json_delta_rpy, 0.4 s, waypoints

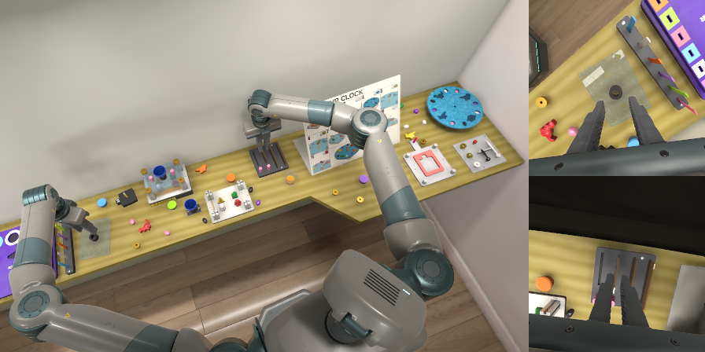R 726 -105 937, 0 0 -100, -6 -100 0, 13. L 670 586 935, 0 0 -100, 55 83 0, 42. Base. Camera 61 143 2041, 44 -16 -88, -40 -92 -3

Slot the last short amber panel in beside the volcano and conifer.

{"right": {"position": {"x": 1.1, "y": 1.4, "z": -38.1}, "grip": 0.14}, "left": {"position": {"x": 0.0, "y": -0.2, "z": 0.1}}}
